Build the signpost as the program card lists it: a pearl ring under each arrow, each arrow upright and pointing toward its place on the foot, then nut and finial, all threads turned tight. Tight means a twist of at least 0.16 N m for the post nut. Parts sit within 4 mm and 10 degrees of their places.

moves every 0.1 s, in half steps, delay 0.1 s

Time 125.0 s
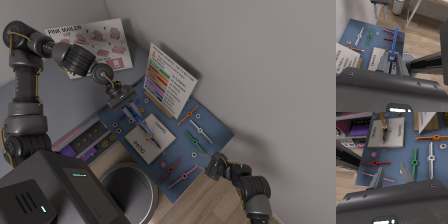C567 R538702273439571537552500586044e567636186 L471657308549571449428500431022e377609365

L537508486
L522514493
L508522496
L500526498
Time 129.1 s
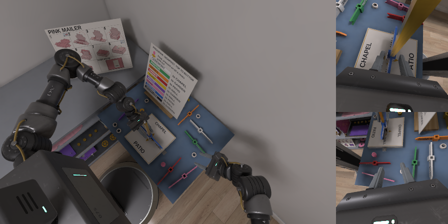C567 R538702273439570537552500586044e567636186 L474719310549571449428500431039e387646370

L454488540500508500500
L441506547500514500505
L429522556500520500500
L421530560498522500503e448492499
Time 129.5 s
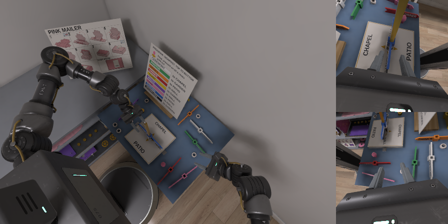C567 R538702273439570537552500586044e567636186 L462719319544571445422501437044e375644369

L423532560498522500500e456494498
L431530554500520500500e466496496
L444524543502516502500
L460516530500512502500
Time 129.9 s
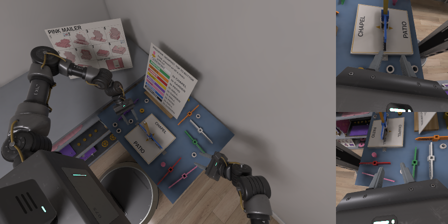C567 R538702273439571537552500586044e567636186 L447725330536571439414500449047e367642369

L481508515
hold
hold
hold
L500514500
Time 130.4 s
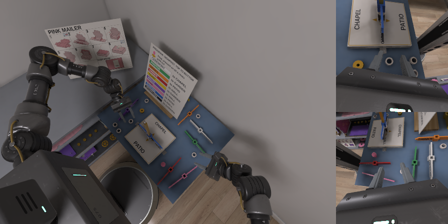C567 R538702273439570537552500586044e567636186 L445726332534570438413500451047e366642368

L500530500
L500538500
L500540500
L500536502
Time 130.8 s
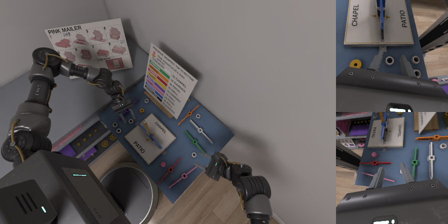C567 R538702273439571537552500586044e567636186 L445732332534570438413500451047e369646369

L500532500
L502518500
L500508500502500500500
hold
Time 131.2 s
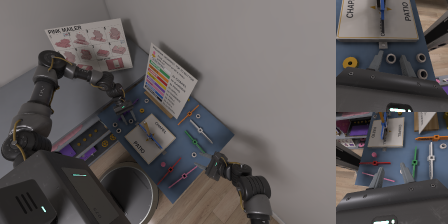C567 R538702273439571537552500586044e567636186 L445737332534570438413500451047e370648369

hold
hold
L500500500500500500460
L500500500500500500460
L500498500500500500460
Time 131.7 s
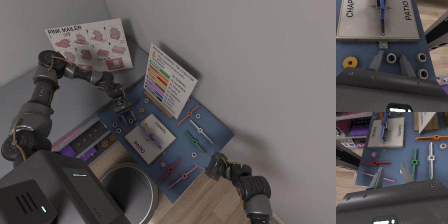C567 R538702273439571537552500586044e567636186 L445737332534571438413500451040e370648369

L500498500500500500467
hold
hold
L500492500
L500474500
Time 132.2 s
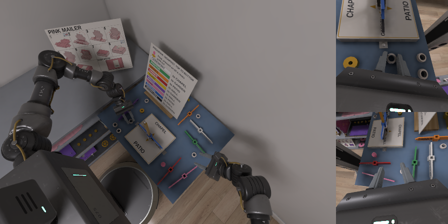C567 R538702273439571537552500586044e567636186 L445737332534571438413500451026e370648369

L502458498
L502452496
L508446492500498500500
L515436487500494500500
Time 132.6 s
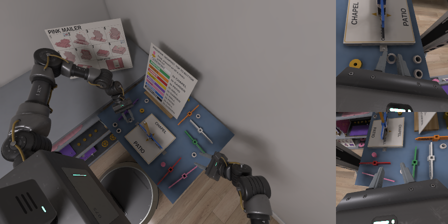C567 R538702273439570537552500586044e567636186 L446729332534571439413500451026e367644369

L521424479500490500500e484466499
L527412473498488500500e486464499
L532402472498486500500e488462497
L532400470500486500500e492460498
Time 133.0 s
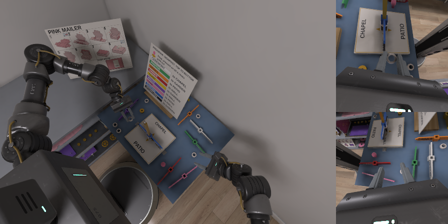C567 R538702273439571537552500586044e567636186 L450713328539571441417500445026e364637368

L532402470500488498500e496462498
L532402470500488498500e500460498
L532400470498486500500e506456496
L534400470498486500500
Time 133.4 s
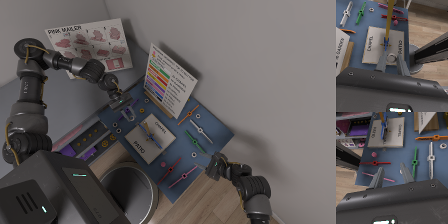C567 R538702273439571537552500586044e567636186 L457692322545571446422501437026e364628367

L534400470500486500500
L532402472500486500500
L530404472500486500500
L527414473498488500500e519448491
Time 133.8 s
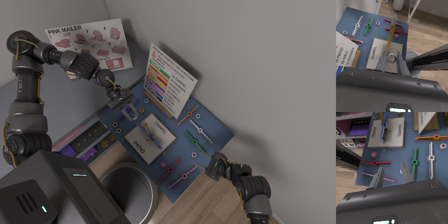C567 R538702273439570537552500586044e567636186 L464672316550571450429500429026e368618366

L523428477498490500500
L517446485500492500500
L511466491
L504486496
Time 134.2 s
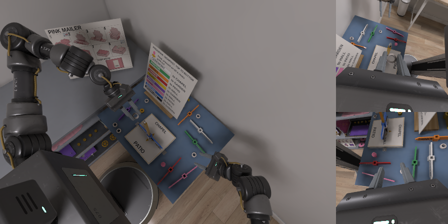C567 R538702273439570537552500586044e567636186 L468658312553571454434500425026e371610365

hold
hold
L517502491
L533502482
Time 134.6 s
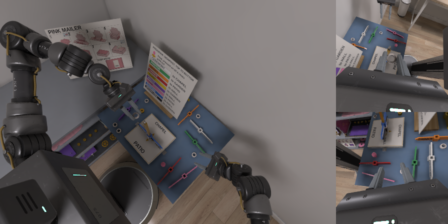C567 R538702273439571537552500586044e567636186 L468657311553571454434500425026e372610365

L543502476
L543504476
L527514483
L510522495
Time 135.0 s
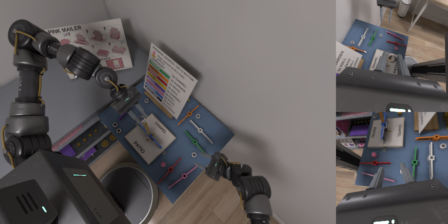C567 R539702273439570537552500586044e567636186 L477658307553571454434500425026e383609365

L500526500
L498526502
L500524500e500508504
L500518500
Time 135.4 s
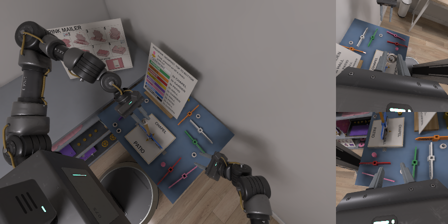C567 R538702274439571537552500586044e567636186 L477664307553571454434500425026e383612366

L500514498
L498514500
L498514500
L500516500
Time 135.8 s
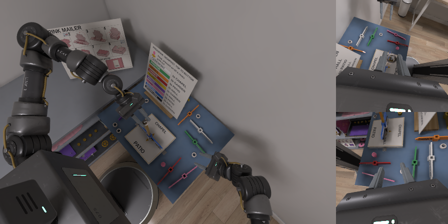C567 R538702273439571537552500586044e567636186 L477667307553571454434500425026e384613366

L502522500
L500534500
L500552500
L500566500
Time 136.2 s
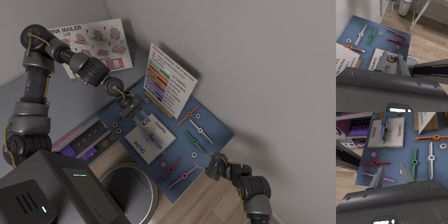C567 R538702273439571537552500586044e567636186 L477672306553571454434500425026e385617367

L500576500e512544509
L500576500e512542507
L500578500
L500578500
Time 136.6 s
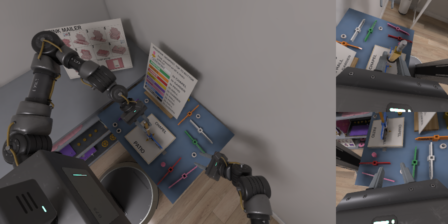C567 R538702273439571537552500586044e567636186 L477688307553571454434500425026e388627369

L498578500
L500578500
L500578500
Re500502500 L500574500e506548500
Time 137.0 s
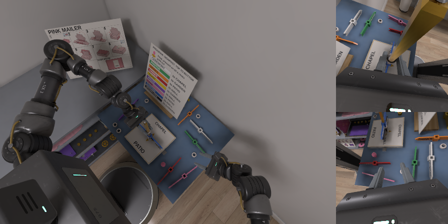C567 R538702273439571537552500586044e567636186 L478704306553571454434500425026e390639370

L498562500e506538498
L498548500e504530498
L500532500e502524498
L500522500e500514500
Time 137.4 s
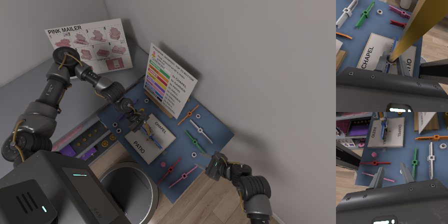C567 R538702273439570537552500586044e567636186 L477716307553571454434500425026e390646369

L500510500
L500504500500500500517
hold
L500500500
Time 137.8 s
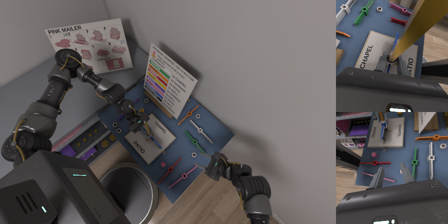C567 R538702273439570537552500586044e567636186 L477718307553571454434500425039e391646369

hold
hold
hold
L490488507
L481476517
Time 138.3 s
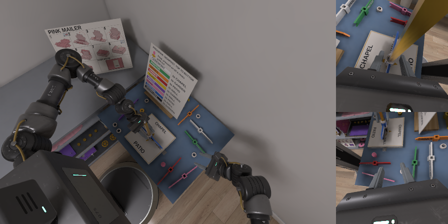C567 R538702273439570537552500586044e567636186 L477718307553571454434500425043e390646369

L477466525
L478466529
L488468541
L497470556
